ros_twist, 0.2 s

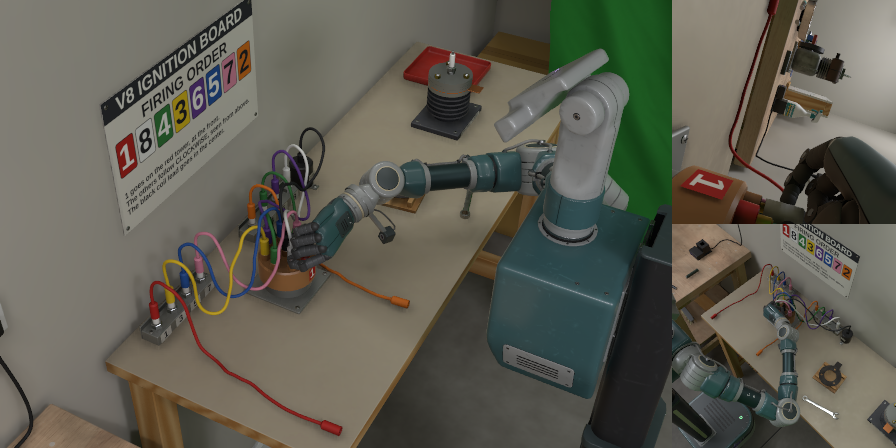R 535 -36 110, 80 48 -37, -48 87 10, 2, tips 14 35 105, 20 59 107, 7 45 63, -10 44 56, -22 42 50. Base. Camera -128 1003 1209, 36 -68 -64, -88 -48 0

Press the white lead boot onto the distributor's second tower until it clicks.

twist: {linear: {x: -0.006, y: -0.003, z: -0.032}, angular: {x: 0.17, y: 0.18, z: 0.01}}
gripper: {position: 0.000}
thumb: {thumb_x: 0.000, thumb_y: 0.000, thumb_z: 0.000}
index: {index_x: 0.000, index_y: 0.000, index_z: 0.000}
middle: {middle_x: 0.000, middle_y: 0.000, middle_z: 0.000}
ring: {ring_x: 0.000, ring_y: 0.000, ring_z: 0.000}
little: {little_x: 0.000, little_y: 0.000, little_z: 0.000}
cmd_vel: {linear: {x: 0.000, y: 0.000}, angular: {z: 0.00}}
